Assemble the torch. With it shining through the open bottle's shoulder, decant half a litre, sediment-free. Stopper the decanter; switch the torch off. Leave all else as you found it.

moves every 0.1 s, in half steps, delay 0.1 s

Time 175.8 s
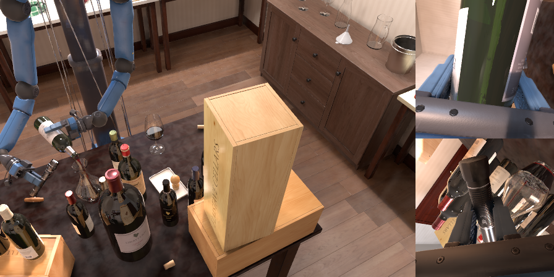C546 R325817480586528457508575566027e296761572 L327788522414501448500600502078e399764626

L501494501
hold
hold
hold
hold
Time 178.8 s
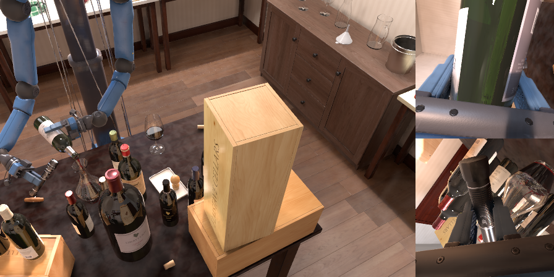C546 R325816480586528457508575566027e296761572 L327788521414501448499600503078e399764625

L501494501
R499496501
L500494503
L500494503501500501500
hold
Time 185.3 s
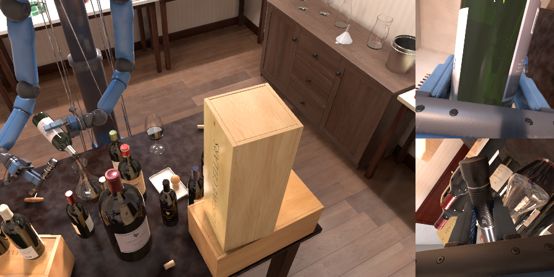C546 R325814480586528457509574566027e297761573 L327784521415499448493599509078e399764626

hold
hold
hold
hold
hold
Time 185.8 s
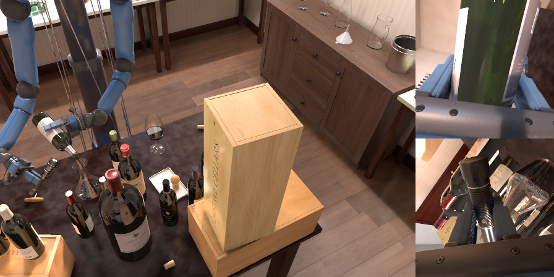C546 R325814480586528457509574566027e297761573 L327784521415499448493599509078e399764626

hold
hold
hold
hold
hold
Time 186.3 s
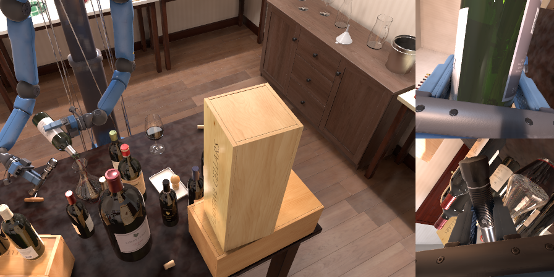C546 R325814480586528457509574566027e297761573 L327784521414499448493599509078e399764626

hold
hold
hold
hold
hold
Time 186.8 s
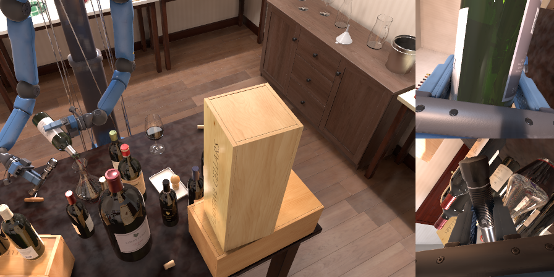C546 R325814480586528457509574566027e297761573 L327784521414499448493599509078e399764626

hold
R500500503 L499504501497500497500
R500504503 L497512503493500493500
R497508503 L499518504491500492500
R497510503 L499522504491500489500
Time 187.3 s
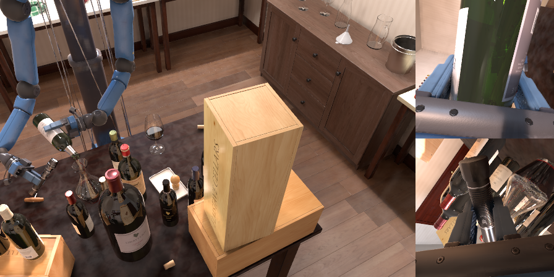C546 R325815480586528457509575566027e297761573 L327785521414500448496600507078e399764626

R499510504 L499522504489500488500
R500508503 L499520501488500489500
R499504501 L499516501490500491500
R499502501 L500512503492500490500
R500502503 L501510501495500493500
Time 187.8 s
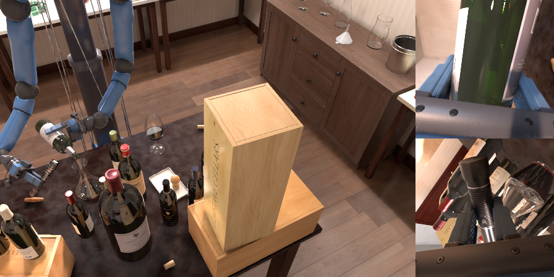C546 R325817480586528457509574566027e296761571 L327792522415503448506600496078e399764625

R500502503 L501508501496500496500
hold
R500500500 L501500501499500499500
hold
hold
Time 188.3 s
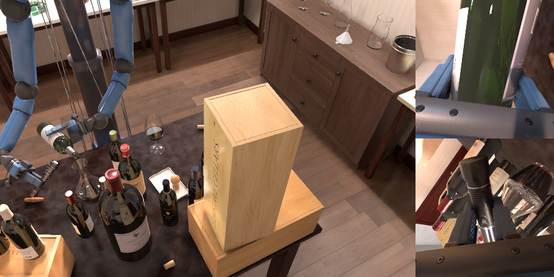C546 R325818481586528457509574566027e296761571 L327794522415505448511599493078e399764625

L499496501
hold
hold
hold
hold
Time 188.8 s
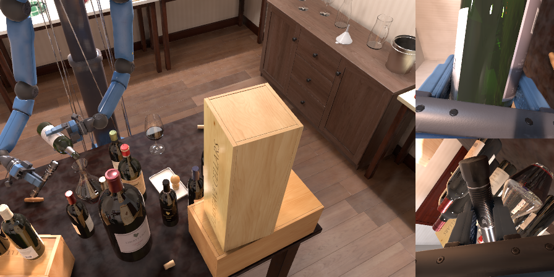C546 R325818481586528457509574566027e296760571 L327794522415505448511599493078e399764625

hold
hold
hold
L506502505496502496500
L513506509490502491500
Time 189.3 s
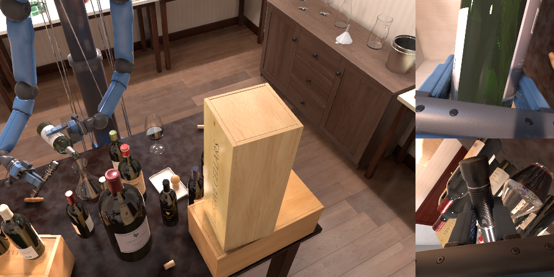C546 R325818481586528457509574566027e296761571 L327794522415505448511599492078e399764625

L518508510487500488500
L519510512487500488500
L518512513488500486500
L516510512488500486500
L516510512485500487500
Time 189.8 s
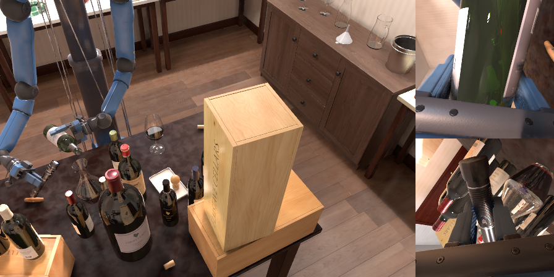C546 R325818481586528457509574566027e296761571 L331797524415509448522596481078e400764628

L518510513485500487500
L519510512486500485500
L519512512486500485500
L518512513485500487500
L518512513485500487500
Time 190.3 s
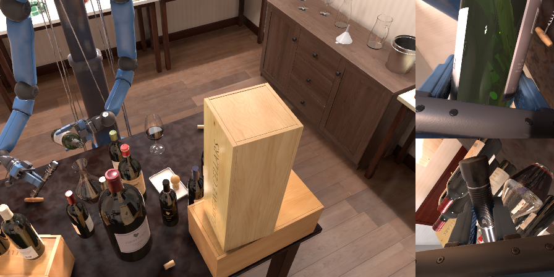C546 R325818481586528457509574566027e296760571 L336801527417514446536588468078e402765632

L519512515484500485500
L519512515485500484500
L519510515485500484500
L519512515484500485500
L519512515482500484500
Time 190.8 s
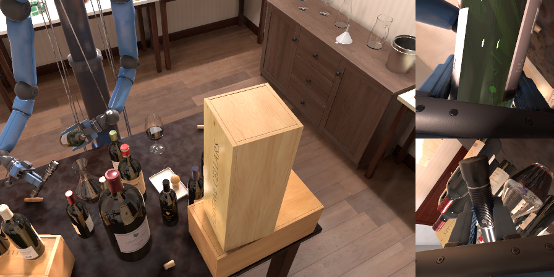C546 R325818481586528457509574566027e296760571 L341805531419519444549575455078e403765637

L521512516482502481500
L521514516482502481500
L521514516481500483500
L521514516479500481500
L522514517479500478500
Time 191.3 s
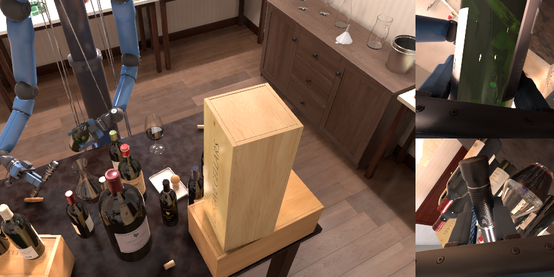C546 R325818481586528457509574566027e296760571 L347810535423522441560555442078e404766643

L522512514479500478500
L522512514479500478500
L522512514478500477500
L522514514478500477500
L521510513478500480500
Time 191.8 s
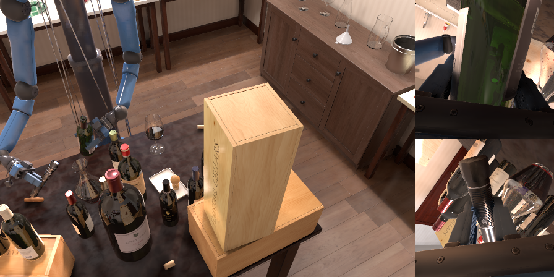C546 R325818481586528457509574566027e296760571 L353814539428526436569527433078e405765649

L519510512479502481500
L516514509483502482500
L510518507488500486500
L507528504493500493500
L503536503497500497500
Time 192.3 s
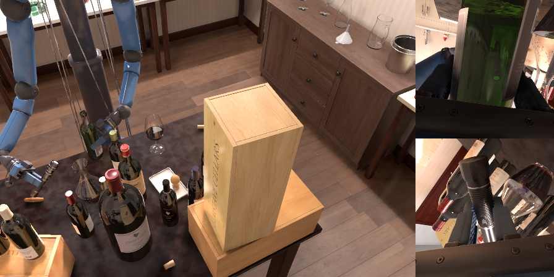C546 R325818481586528457509574566027e296760571 L358819541432526431571502430078e405765652

L501536501
L500530503
L500520500
L500514503
L500512503
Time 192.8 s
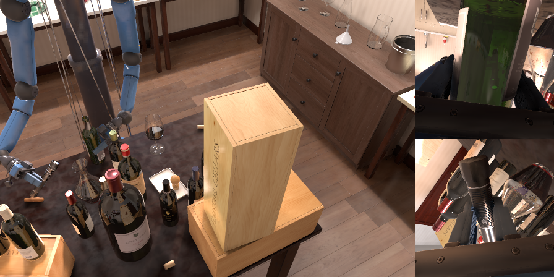C546 R325818481586528457509574566027e296761571 L359828541432526431571500430078e404766646

L499512501
L500506500
hold
hold
hold
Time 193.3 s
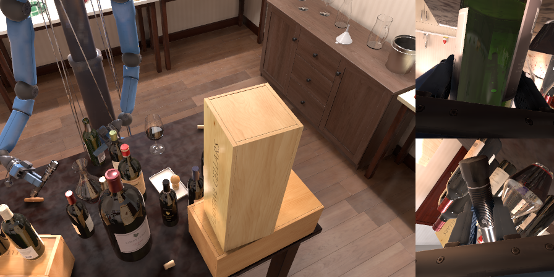C546 R325818481586528457509575566027e296760571 L358830541432526431571500430078e404766644

hold
hold
L501496501
hold
hold
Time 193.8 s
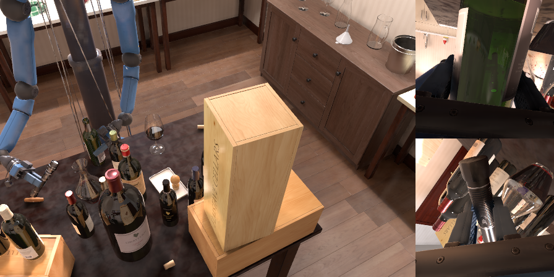C546 R325818481586528457509575566027e296761571 L359830542432526431571500430078e404766645

hold
L500494503
hold
hold
L500498500
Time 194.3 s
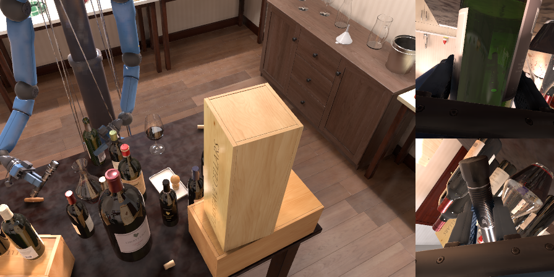C546 R325818481586528457509574566027e296761571 L359830542432526431571500430078e404766645

hold
L500500500500500500517
hold
hold
L500502503
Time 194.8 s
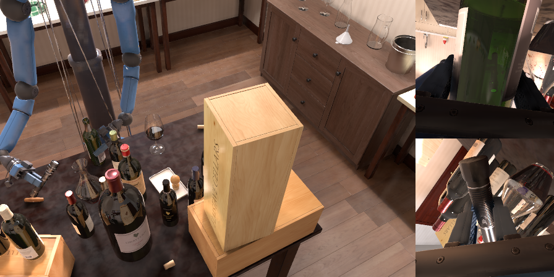C546 R325818481586528457509574566027e296760571 L359830541432526431571500430086e404766645

hold
hold
L508498510
L523494526
L538488539
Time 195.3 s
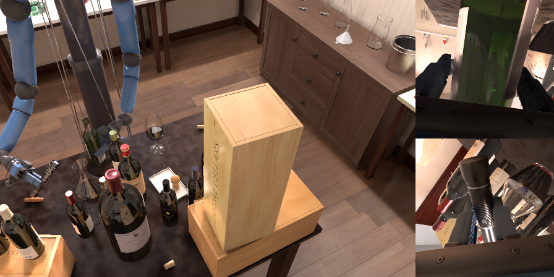C546 R325818481586528457509574566027e296760571 L359830542432526431571500430094e404766646

L546482547
L548478551500500500472
L547470550
L540458539504498498500
L533446527508496494500
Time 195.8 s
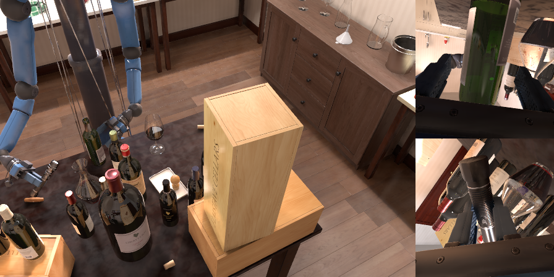C546 R325818481586528457509575566027e296760571 L373824556433527431572501430094e400763664

L532440515511492494500
L536440508511488494500
L548436500514484491500
L566428489516476488500
L581422476515470486500
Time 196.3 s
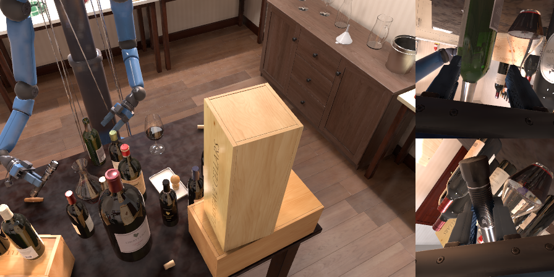C546 R325818481586528457509575566027e296760571 L382809559441539429578503437066e395760673

L587424465511468488500
L591430453509466490500
L592434445507466490500
L593440438504466493500
L594446434503464494500
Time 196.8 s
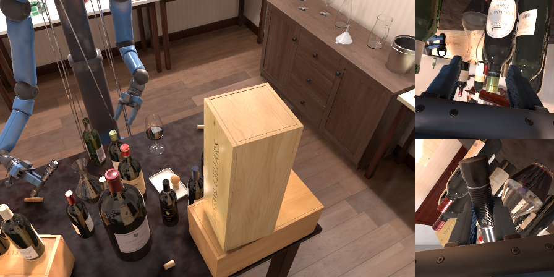C546 R325818481586528457509575566027e296760571 L406789549470552420593499464066e393761669

L592456430504466496500
L588470431504468498500
L577486438506470500500
L561500450507476501500
L556512456510478504500
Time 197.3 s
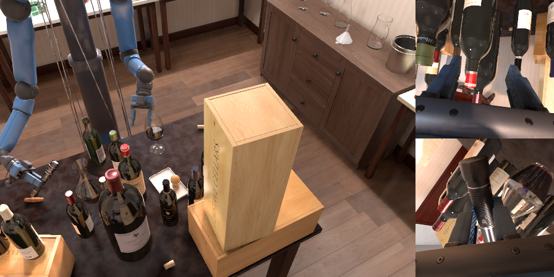C546 R325818481586528457509575566027e296761571 L431779531497556418600497494066e401765650

L558526456513476504500
L565546454519472506500
L570570452525470509500
L567586458529470510500
L561596468533472511500
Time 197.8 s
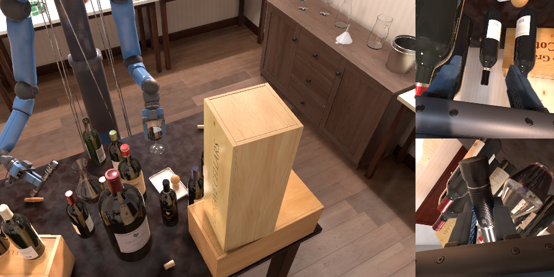C546 R325818481586528457509575566027e296761571 L449789518512569428598501518066e409765631

L550594480535474509500
L538580491530480508500
L525562499523486504500
L517542502516490503500
L510524501509494502500
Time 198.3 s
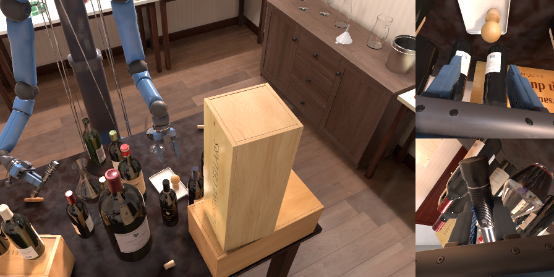C546 R325818481586528457509574566027e296761571 L462812512519587454592501539066e418759613

L504508501504496501500
hold
hold
hold
L501518493
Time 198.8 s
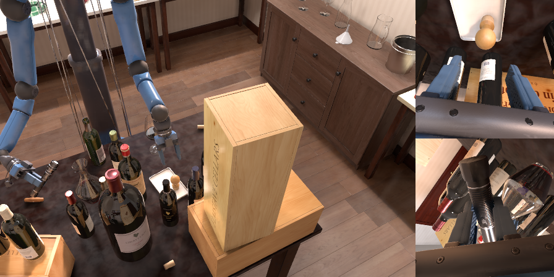C546 R325818481586528457509575566027e296760571 L463816513519589458590500543066e419758610

L504540487500502500500
L506558481
L510566477
L509560478
L508548483
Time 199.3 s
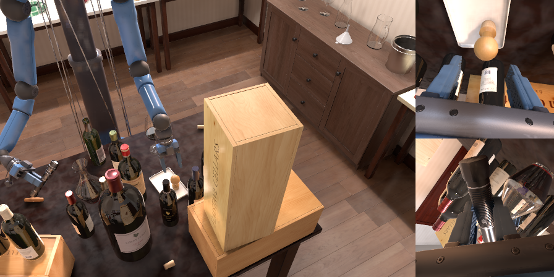C546 R325818481586528457509575566027e296761571 L464828508519589458591500542066e422755603

L506538487
L506530487
L505528488
L505524488501500499460
L503514494501500499460
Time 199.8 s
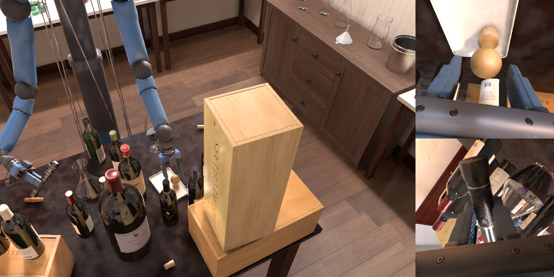C546 R325818481586528457509575566027e296761571 L466839504519589458591500542066e427747592

L501502499500500500460
L500500503500500500460
L500498503500500500460
L499498501500500500490
L500498500500500500490
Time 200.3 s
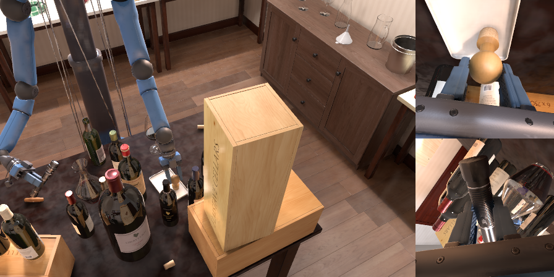C546 R325818481586528457509575566027e296760571 L467841503519589459591499542045e428743588

L500498500500500500490
L500496500
L500476500
L500450500
L499428501
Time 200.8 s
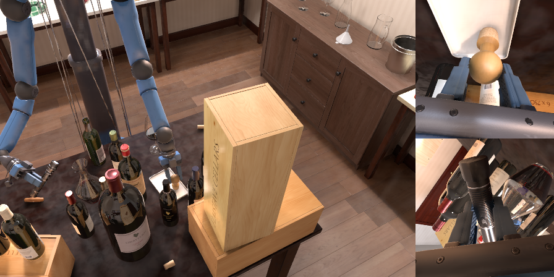C546 R325818480586528457509574566027e296760571 L467838503519589459591499542045e427745590

L499412501
R499498501 L497408497
L495412493
L492424485
L486436480500502500500
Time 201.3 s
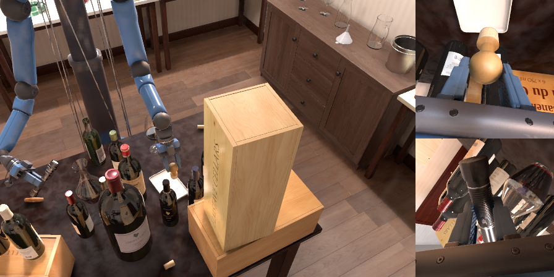C546 R325818481586528457509575566027e296760571 L466816503519589459591500542045e423753600

L479428470
L471416463500502500500
L465406455
L459402453500502500500
L453402450500504500500
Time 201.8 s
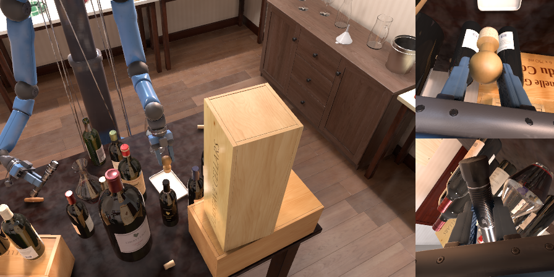C546 R325818481586528457509575566027e296761571 L459794494519589458591499540045e422749593

L449406449
L442408448499502501500
L435414450500502500500
L427422453500504500500
L417430455
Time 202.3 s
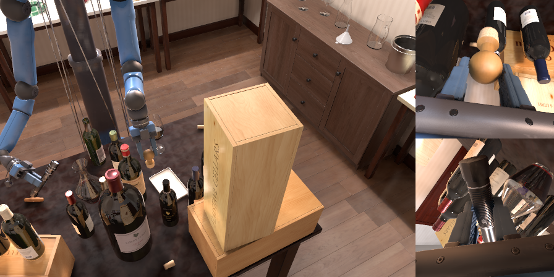C546 R325818481586528457509575566027e296761571 L442766478518589458593499538045e416736577

L412442464500502500500
L412454475500504500500
L424472486
L435482495
L428492505500502500500
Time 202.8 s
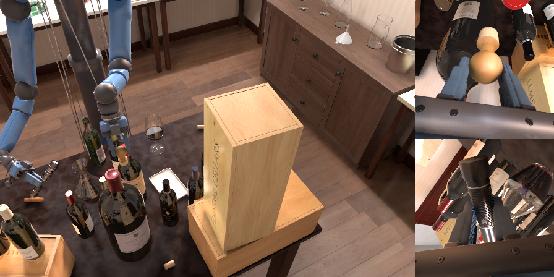C546 R325818481586528457509574566027e296761571 L421754470517589457594500535045e408730570

L413498513
L401508524500502500500
L393518536
L393524544500502500500
L396530550500504500500
